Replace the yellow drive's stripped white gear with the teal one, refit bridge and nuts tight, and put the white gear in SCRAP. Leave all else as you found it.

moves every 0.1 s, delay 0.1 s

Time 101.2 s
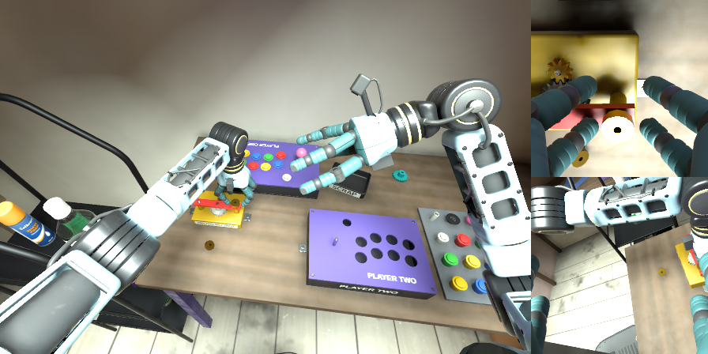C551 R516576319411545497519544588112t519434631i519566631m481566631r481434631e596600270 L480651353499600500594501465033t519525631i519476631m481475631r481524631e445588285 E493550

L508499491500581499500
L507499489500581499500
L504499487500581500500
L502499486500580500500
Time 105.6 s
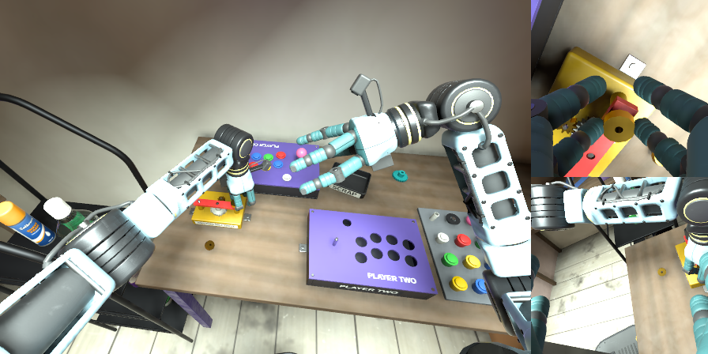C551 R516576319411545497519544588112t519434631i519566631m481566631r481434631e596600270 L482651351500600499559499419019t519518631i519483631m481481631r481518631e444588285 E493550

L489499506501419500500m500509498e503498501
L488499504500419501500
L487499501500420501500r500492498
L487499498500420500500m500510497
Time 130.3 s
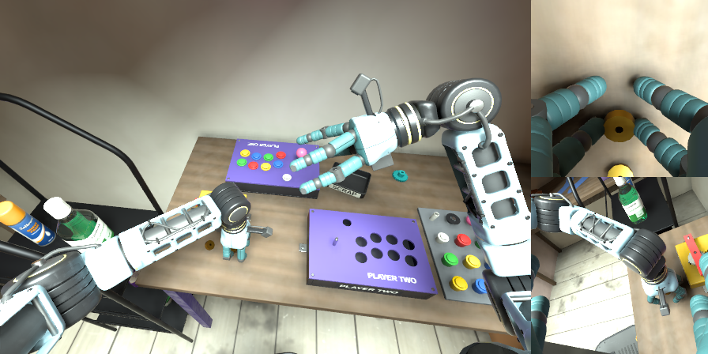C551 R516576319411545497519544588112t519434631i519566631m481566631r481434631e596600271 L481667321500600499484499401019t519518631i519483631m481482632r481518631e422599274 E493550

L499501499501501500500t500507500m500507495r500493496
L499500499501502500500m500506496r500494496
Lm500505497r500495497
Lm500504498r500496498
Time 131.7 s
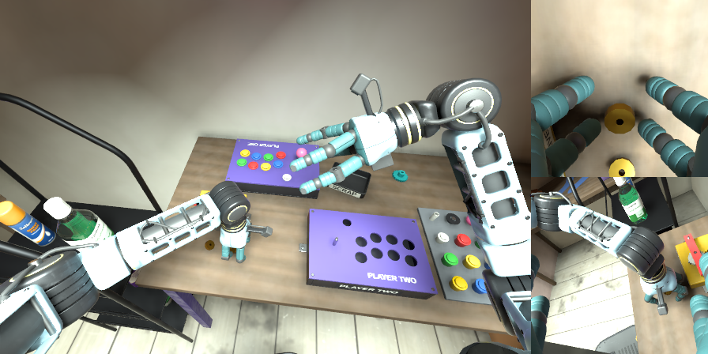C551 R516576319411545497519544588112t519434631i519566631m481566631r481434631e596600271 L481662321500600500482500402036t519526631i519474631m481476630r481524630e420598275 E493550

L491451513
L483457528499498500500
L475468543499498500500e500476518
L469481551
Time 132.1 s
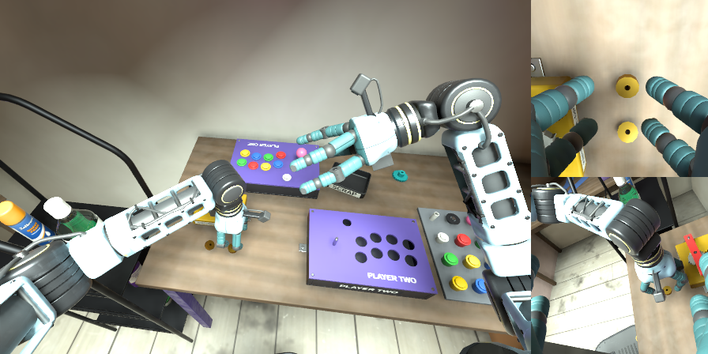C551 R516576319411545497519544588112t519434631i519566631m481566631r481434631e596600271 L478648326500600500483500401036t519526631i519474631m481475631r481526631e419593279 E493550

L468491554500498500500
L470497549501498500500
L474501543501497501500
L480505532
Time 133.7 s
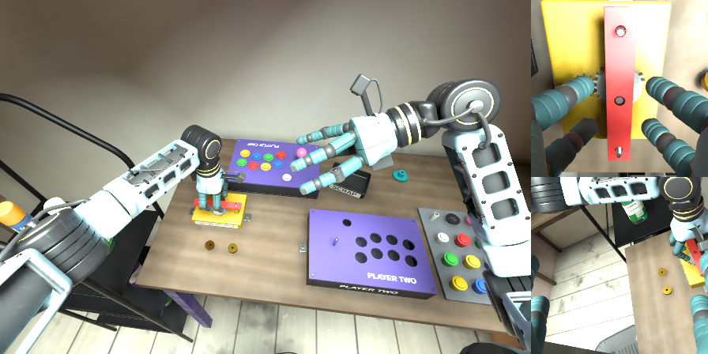C551 R516576319411545497519544588112t519434631i519566631m481566631r481434631e596600270 L465652351500600500488500401036t519526631i519474631m481475631r481526631e426587285 E493550

L499509499
L500505499t500496500i500505500m500504500
Lt500496500i500505500m500504500r500495500
Lt500496500i500505500m500504500r500495500
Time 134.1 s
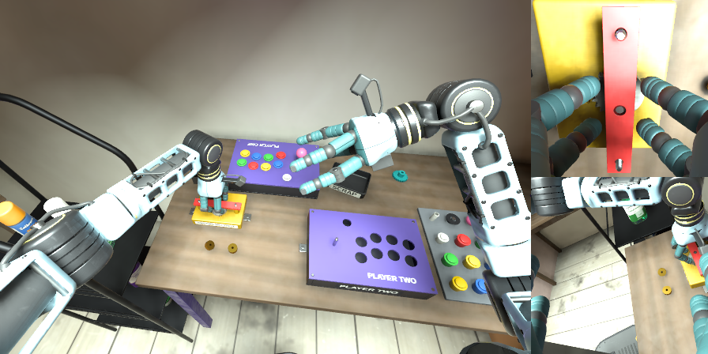C551 R516576319411545497519544588112t519434631i519566631m481566631r481434631e596600270 L465655351500600500487500401026t519522631i519479631m481479631r481521631e427587284 E493550

Lt500496500i500505500m500504500
Lt500496500i500505500m500504500r500495500
Lt500496500i500501500m500504500r500501500
Lt500497499i500506498m500505498r500494498
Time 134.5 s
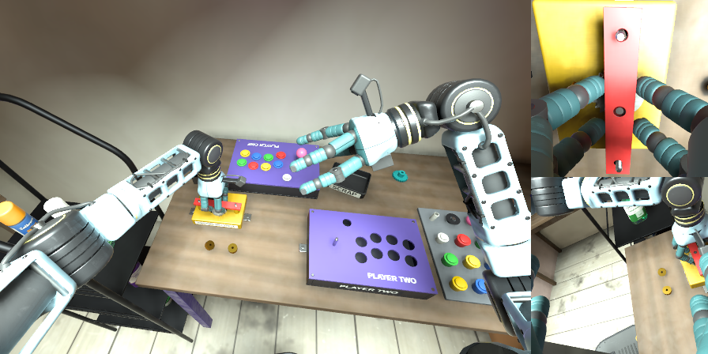C551 R516576319411545497519544588112t519434631i519566631m481566631r481434631e596600270 L465655351500600500488500401019t519518631i519483632m481482631r481518631e427587284 E493550

L499500499t500492497i500516494m500514495r500485494
Lt500486494i500524489m500522490r500476489
Lt500485494i500524489m500522490r500476489
Lt500486494
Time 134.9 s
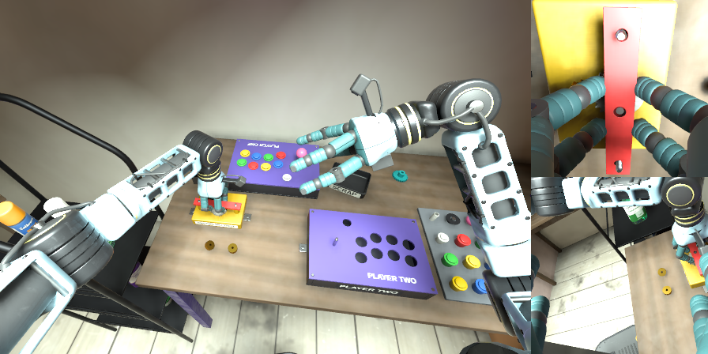C551 R516576319411545497519544588112t519434631i519566631m481566631r481434631e596600270 L465655351500600500488500401016t519517630i519484631m481484631r481516631e427587284 E493550

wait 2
Lm500522490
hold
L499496499
L499493499
L499490499
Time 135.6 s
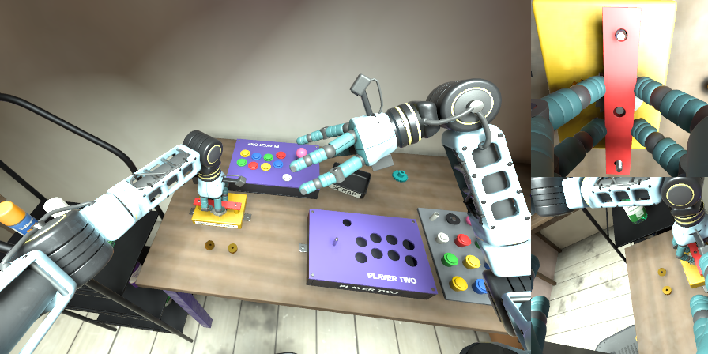C551 R516576319411545497519544588112t519434631i519566631m481566631r481434631e596600270 L465654351500600500488500401016t519516630i519484631m481484631r481516630e427587284 E493550

L500489498
L500488498
L500488498
L499488499
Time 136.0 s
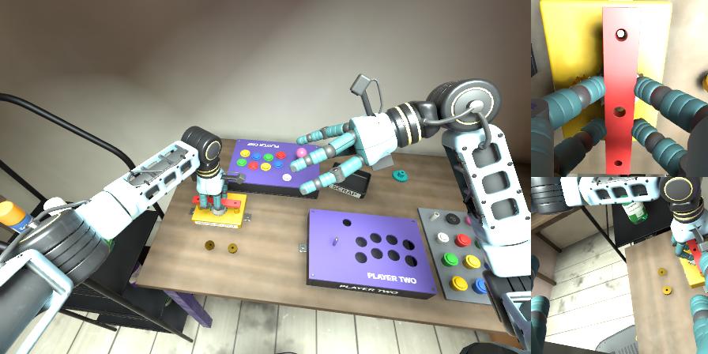C551 R516576319411545497519544588112t519434631i519566631m481566631r481434631e596600270 L465651350500600500488500401016t519516630i519484631m481484631r481516630e426587285 E493550

L499489499
L499492499
hold
hold
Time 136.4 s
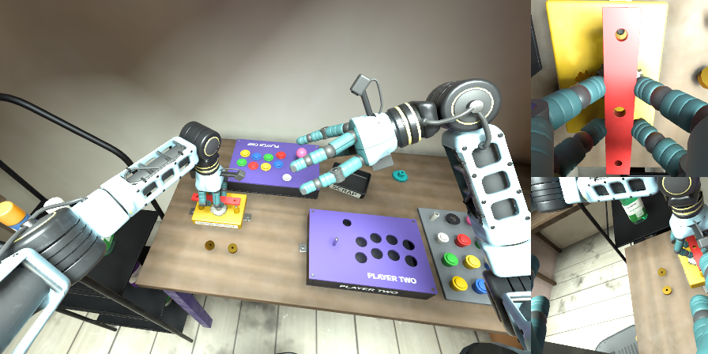C551 R516576319411545497519544588112t519434631i519566631m481566631r481434631e596600270 L465648351500600500488500401016t519516630i519484631m481484631r481516630e425586285 E493550

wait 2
R499499498
R496496496497500502500
R492490493491501507500e499501500
R486482490483502512500e499501500
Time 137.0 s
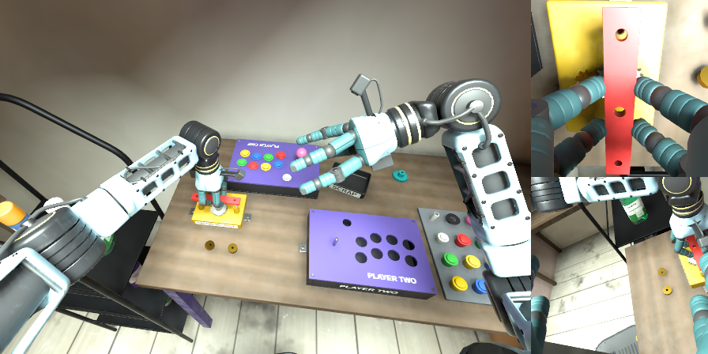C551 R516576318411545496519545587112t519434631i519566631m481566631r481434631e596600270 L465648351500600500488500401016t519516630i519484631m481484631r481516630e425586285 E493550

R481473486473503518500e499501499
R479463484462502523500e498502499
R478452483451501527500e497503499
R481442485438499531500e497504498
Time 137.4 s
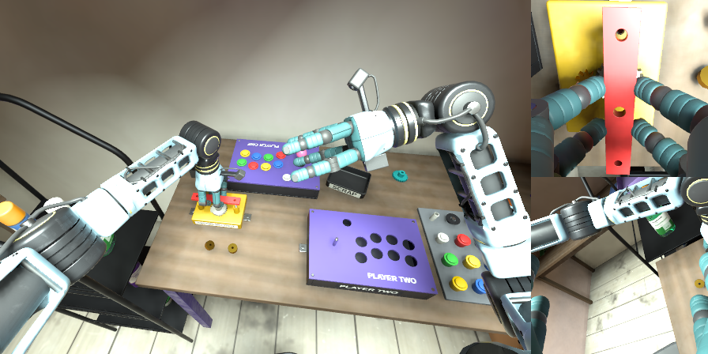C551 R510567314404524489510571569112t519434631i519566631m481566631r481434631e596601270 L465648351500600500488500401016t519516630i519484631m481484631r481516630e425586285 E493550

R487434491426495533500e496504498
R495430501413490534500e496505497
R504431515402483535500e495506496
R513438533392475536500e495507495
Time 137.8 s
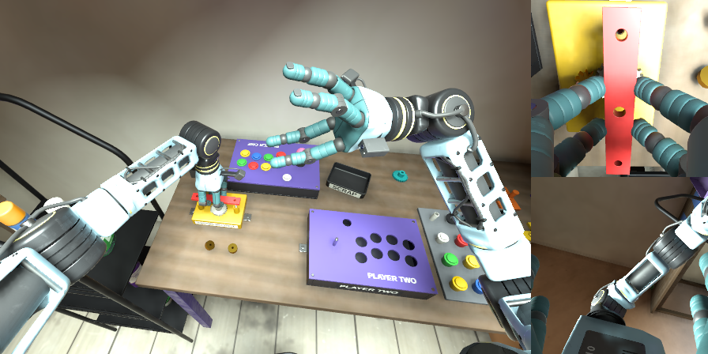C551 R506546312404477483477597498112t519434631i519566631m481566631r481434631e595602269 L465648351500600500488500401016t519516630i519484631m481484631r481516630e425586285 E493550

R518453551384468538500e494508495 Lt500487495i500524488r500478490
R519475568379461540500
R516502580376457542500
R509531584376457545500
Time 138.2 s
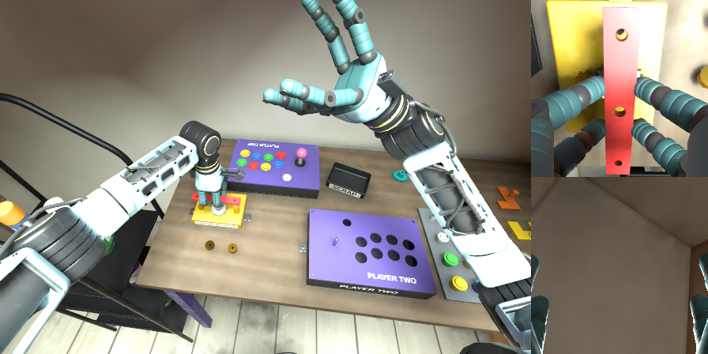C551 R512530328425435513470515406112t519434631i519566631m481566631r481434631e594603268 L465648351500600500488500401016t519516630i519484631m481484631r481516631e425586285 E493550

R501559579377460547500
R495582567381467547500e491510492
R493599550386477546500e491510492
R497607532394490542500e492509491
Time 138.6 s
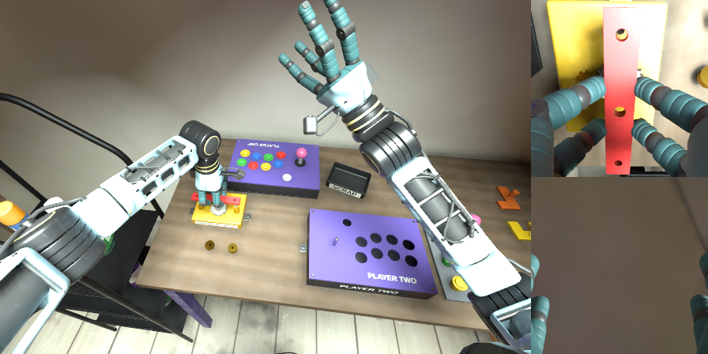C551 R514547354439454564527411463112t519434631i519566631m481566631r481434631e592606266 L465648351500600500488500401016t519516630i519484631m481484631r481516631e425586285 E493550

R506609515403503537500e492509490
R516604500413515531500e494509489
R527596488424524526500e494508489
R535585480434530521500e495507490
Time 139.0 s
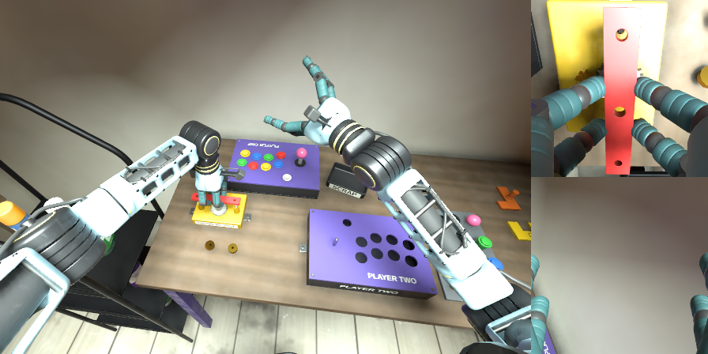C551 R516582360447512584563439548112t519434631i519566631m481566631r481434631e590609262 L465648351500600500488500401016t519516630i519484631m481484631r481516631e425586285 E493550

R540574475443534517500e496506491
R541562471452535513500e496505492
R539551470460534509500e496504493
R535540471468531506500e496504495
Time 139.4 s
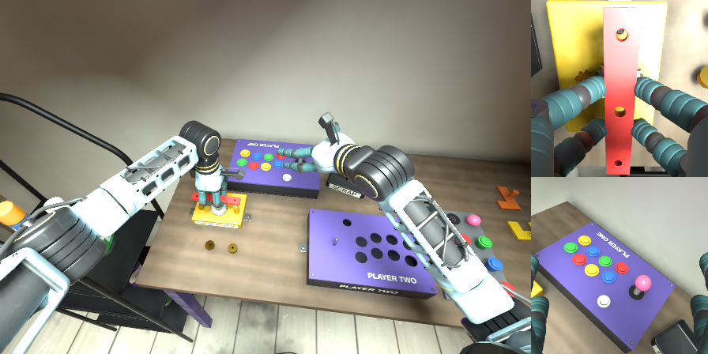C551 R528606353469555578588485546112t519434631i519566631m481566631r481434631e589611258 L465648351500600500488500401016t519516630i519484631m481484631r481516631e425586285 E493550

R529530474475526504500e497503497
R522521479482520502500e497502498
R514512486489514501500e498501500
R508506492
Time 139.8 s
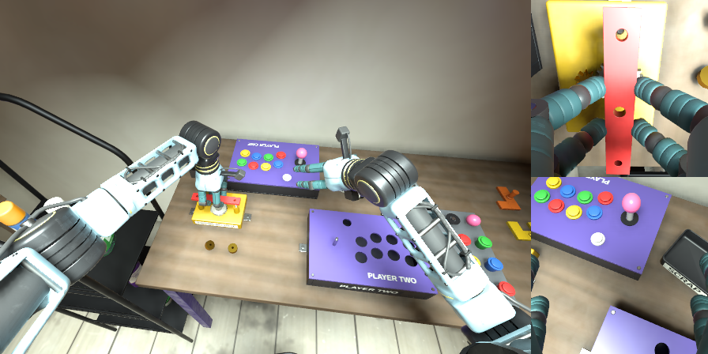C551 R537616345485573567597499522112t519434631i519566631m481566631r481434631e589611256 L465648351500600500488500401016t519516630i519484631m481484631r481516631e425586285 E493550

hold
hold
hold
hold
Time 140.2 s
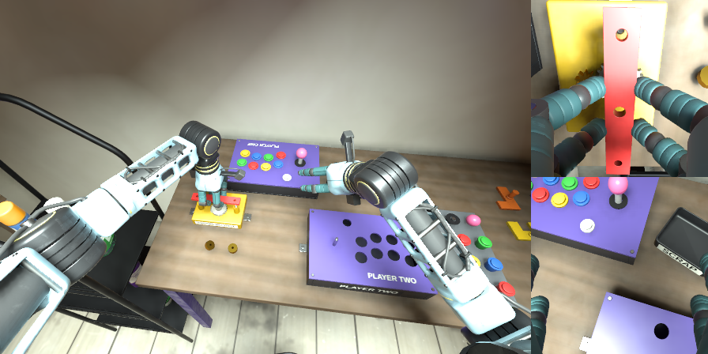C551 R539617344489575565598500518112t519434631i519566631m481566631r481434631e589611256 L465648351500600500488500401016t519516630i519484631m481484631r481516631e425586285 E493550

hold
R499499499
R499499498
hold
R499499498
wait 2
R494500499t500512500i500488500m500488500r500512500 L500491499
R488502499500501500500 L499482499501500500500
R479504500501501500500t500511500i500489500m500489500r500511500 L498471500505500500500
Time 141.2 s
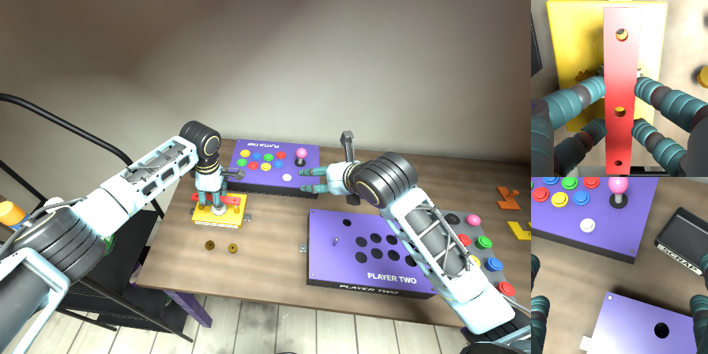C551 R538617344488575565598500518103t519441632i519560632m481560632r481440632e588612257 L465647351500600500488500401016t519516630i519484631m481484631r481516631e425585285 E493550

R472506500t500511499i500490499m500490499r500510499 L496463503510500500500
R467508500501501500500t500511500i500489500m500489500r500511500 L493455510514500500500e476488498
R464509500501501500500t500511500i500489500m500489500r500511500 L489450518518500500500
R463508500501501500500t500512500i500489500m500488500r500512500 L484449527520500500500
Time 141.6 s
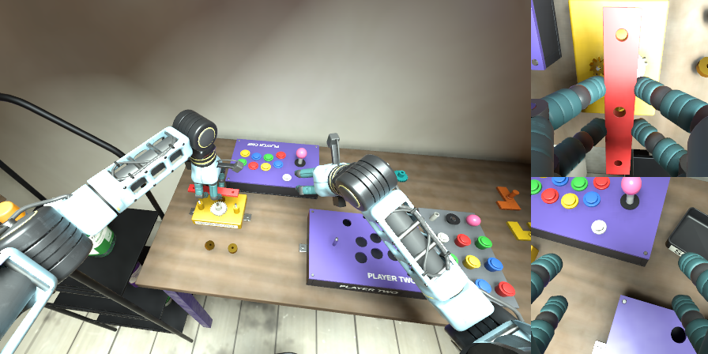C551 R530619344489575566599500516076t519455631i519547631m481547631r481453631e581614259 L463636353500599511488510401016t519516630i519484631m481484631r481516631e418583284 E493550

R463509500501502500500t500512500i500489500m500489500r500511500 L481450533521500500500
R463509501t500512500i500489500m500489500r500511500e474504510 L478452538522500500500
R463509500501501501500t500512500i500488500m500488500r500512500e475503510 L477454541522500499500
R463508501502501501500t500507500i500488500m500488500r500512500e475502509 L477456542522500500500
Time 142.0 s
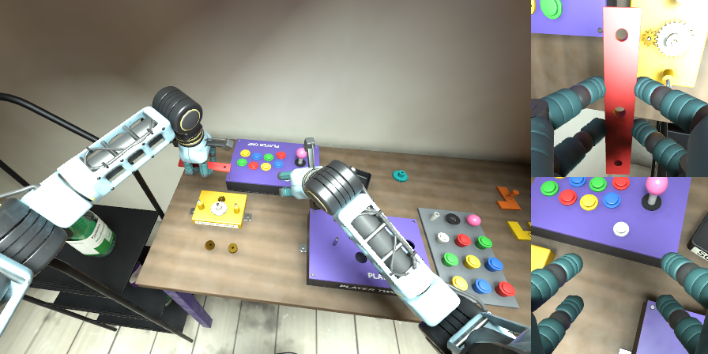C551 R518623345491574566599499514049t519469631i519535631m481534631r481466631e573616262 L458621364500595532488532406016t519516630i519484631m481484631r481516631e413578284 E493550

R463509500t500505500i500489500m500493500r500507500e474502508 L477457541523500500500
R463509500502501500500t500504500i500494500m500494500r500506500e473502507 L480461537523500500500
R463509500501501500500t500503499i500496499m500496499r500504499e472501507 L482466532522500500500
R463509500501501500500t500509498i500489497m500487497r500513497e472500507 L485472525521500500500
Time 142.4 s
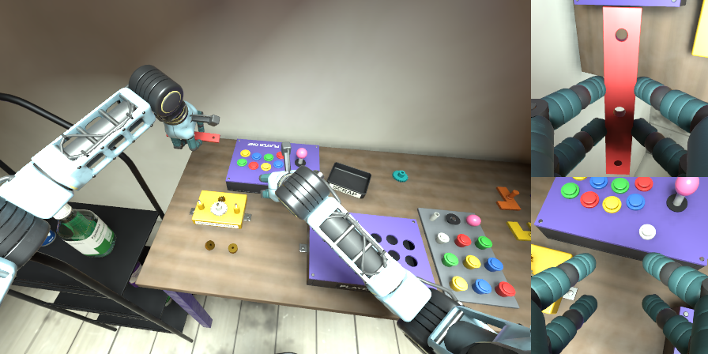C551 R507626346492573568599499513030t519477631i519524631m481525632r481475631e565616265 L451608377501584554488553416016t519516630i519484631m481484631r481516631e410575284 E493550

R463509500501501501500t500501500i500499500m500498500r500502500e472499507 L489478519520501500500m500523489
R464509500501501501500 L493486512
R464508500502501501500t500496501m500504501 L497493506508500500500
R464508500 L499497502504500500500
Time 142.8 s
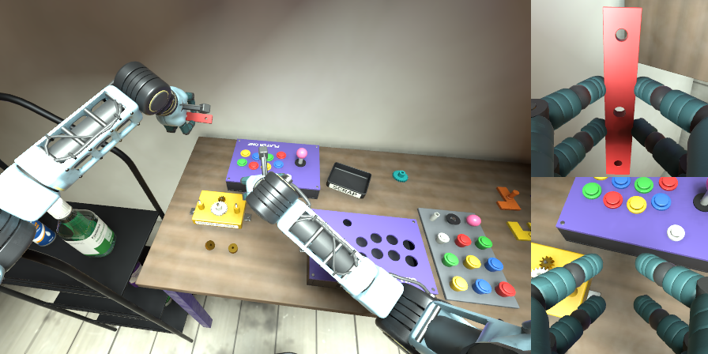C551 R495628346492572569599500511025t519479631i519521631m481521631r481479631e557616267 L448601384501573568488568428016t519516630i519484631m481484630r481516631e407575282 E493550

R464509500502501500500
R464509501
R464510501501502500500
R465510501e473491507 L501499498
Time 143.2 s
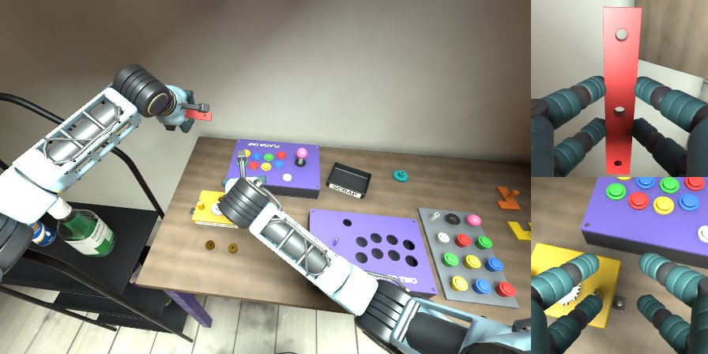C551 R484632347494571570599499510028t519478631i519522631m481522631r481478631e547615268 L447601385501571570488570429016t519516630i519484631m481484630r481516631e407575282 E493550

R465511502501501501500e474490508
R466513502501501501500e477488512
R467515504e479486516
R471518506501501501500e482484519
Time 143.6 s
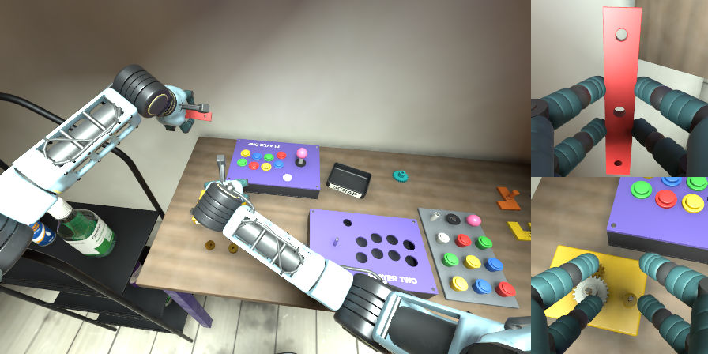C551 R473636348495571570600500508028t519478631i519522631m481522631r481478631e539611271 L448601384501571570488570429016t519516630i519484631m481484630r481516631e407575282 E493550

R476521509e485483519
R485523511e488486515
R492521511
R498515508
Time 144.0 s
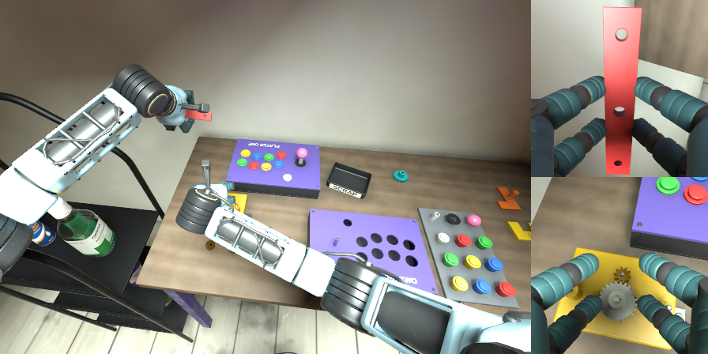C551 R465642351495570571600500507028t519478631i519522631m481522631r481478631e535607276 L448601384501571570488570429016t519516630i519484631m481484630r481516631e407575282 E493550

R500508504
hold
hold
hold
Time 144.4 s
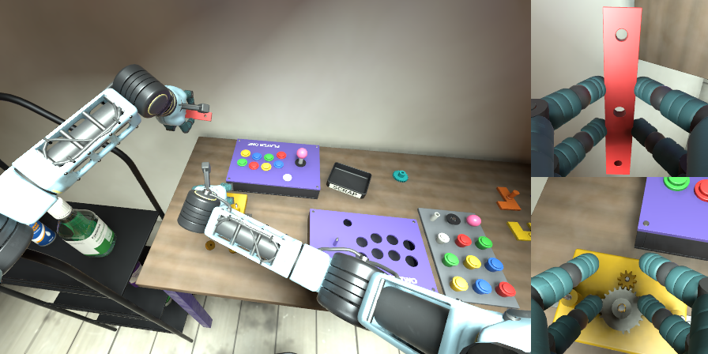C551 R464645353495570571600500507028t519478631i519522631m481522631r481478631e535606276 L448601384501571570488570429016t519516630i519484631m481484630r481516631e407575282 E493550

hold
hold
hold
R503499499 L502499499
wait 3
